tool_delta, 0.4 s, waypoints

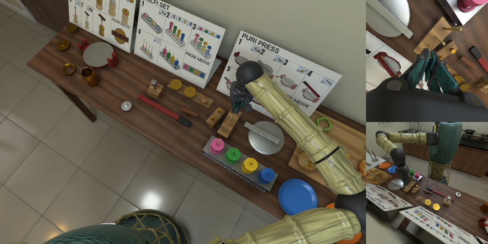R 205 898 437, -1 100 0, -99 -1 10, 3. Base. Camera 1043, -1 93 38, 100 1 0

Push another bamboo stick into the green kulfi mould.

R511494405501500500497 B500500500
